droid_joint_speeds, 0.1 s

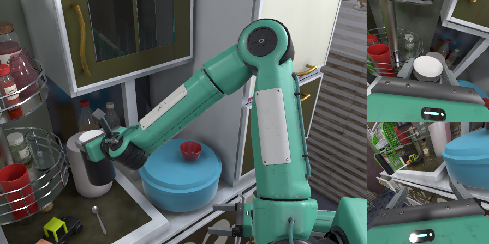R joints 53 -4 -91 85 -154 9 -144, 411 365 75, 7 98 -16, 98 -10 -16, 106. L joints 140 5 109 125 148 53 -125, 392 719 376, 63 71 -31, 75 -66 5, 67. Torso joints 731. Camera -328 385 898, 84 9 -53, 11 -99 0

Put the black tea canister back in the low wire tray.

[-0.01, 0.00, -0.01, -0.01, 0.00, -0.01, 0.00, 0.04, -0.12, 0.03, -0.17, -0.49, 0.26, -0.69, 0.21, 0.48, 0.007]
